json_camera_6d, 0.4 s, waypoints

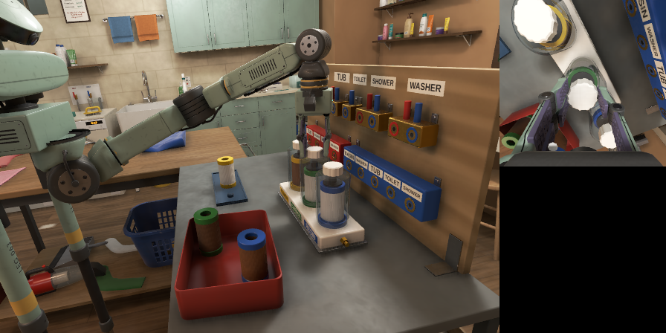R 166 -46 761, 9 93 35, 94 4 -34, 42. Base. Camera 435, -9 -93 -35
{"arm": {"position": [0.166, -0.046, 0.761], "rotation": [0.326, -0.360, 0.874, 0.941, 0.040, -0.335], "gripper": 0.042}, "base": [0.000, 0.000, 0.000]}

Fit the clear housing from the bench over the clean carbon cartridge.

{"arm": {"position": [0.166, -0.045, 0.760], "rotation": [0.953, -0.179, 0.243, 0.290, 0.315, -0.904], "gripper": 0.033}, "base": [0.000, 0.000, 0.000]}
